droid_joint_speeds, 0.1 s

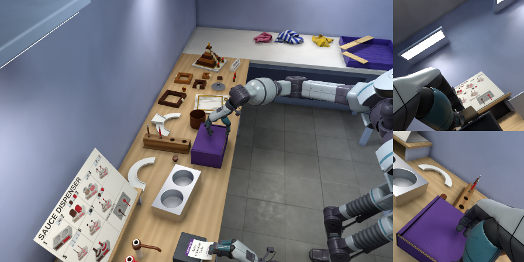R joints 88 43 -57 101 50 -84 47, 802 -189 151, -11 1 -99, 99 2 -11, 66, tips 21 16 153, 30 103 154, 6 100 154. L joints 83 78 -97 106 -74 -56 150, 733 454 102, 91 -8 -41, -40 4 -91, 0, tips 21 -50 153, 29 -65 155, 6 -68 154. Torso joints 449. Base. Camera 684 1038 1234, 15 -74 -66, -98 -19 -1

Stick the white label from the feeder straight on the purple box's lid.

[0.07, 0.01, 0.07, -0.31, 0.44, 0.22, -0.86, 0.46, 0.000, 0.000, 0.000, 0.000, 0.000, 0.000, 0.000, 0.000, 0.000, 0.06, 0.24, 0.16, 0.37, 0.20, 0.18, -0.23, 1.00, 0.000, 0.000, 0.000, 0.000, 0.000, 0.000, 0.000, 0.000, 0.000, 0.000, 0.000, 0.000, 0.00]
